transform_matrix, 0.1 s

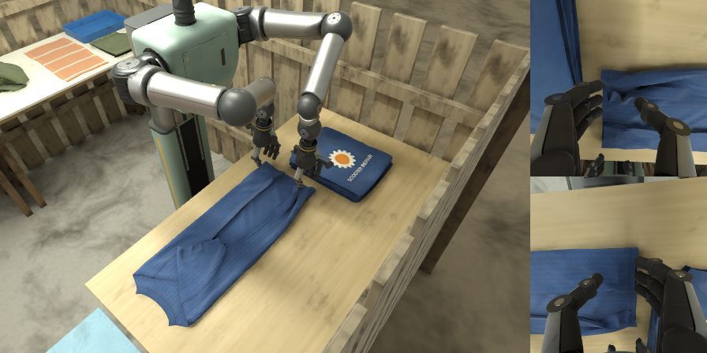R 297 72 77, 0 -1 -100, -1 100 -1, 46, tips 0 -32 145, 23 31 147, 0 31 147, -23 31 147. L 488 75 85, 0 0 -100, 0 -100 0, 45, tips 0 32 145, 23 -31 147, 0 -31 147, -23 -31 146. Base. Camera 977 -710 1056, -45 52 -72, 77 64 -2
right matrix: -1.000 -0.005 -0.004 0.297 -0.005 1.000 -0.007 0.072 0.004 -0.006 -1.000 0.077; gripper: 0.046; thumb: 0.000 -0.032 0.145; index: 0.023 0.031 0.147; middle: 0.000 0.031 0.147; ring: -0.023 0.031 0.147
left matrix: 1.000 0.001 0.005 0.488 0.001 -1.000 0.001 0.075 0.005 -0.001 -1.000 0.085; gripper: 0.045; thumb: 0.000 0.032 0.145; index: 0.023 -0.031 0.147; middle: 0.000 -0.031 0.147; ring: -0.023 -0.031 0.146
base: 0.000 0.000 0.000

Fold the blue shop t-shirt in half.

right matrix: -1.000 -0.005 -0.004 0.298 -0.005 1.000 -0.007 0.073 0.004 -0.007 -1.000 0.071; middle: 0.000 0.031 0.146
left matrix: 1.000 0.001 0.004 0.488 0.001 -1.000 0.001 0.075 0.004 -0.001 -1.000 0.078
